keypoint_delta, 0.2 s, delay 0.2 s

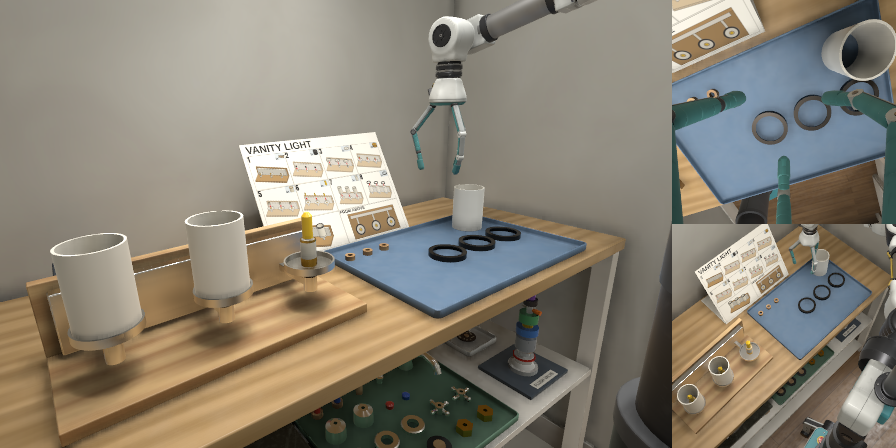R 260 171 997, 0 100 -1, 96 0 -29, 94, tips 0 -54 199, 46 27 199, -47 27 199. Base. Camera 369, -1 30 95, 100 3 0

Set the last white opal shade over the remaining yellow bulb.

R580528581501499515501500488t500500500i500500500m500501500 B500500500
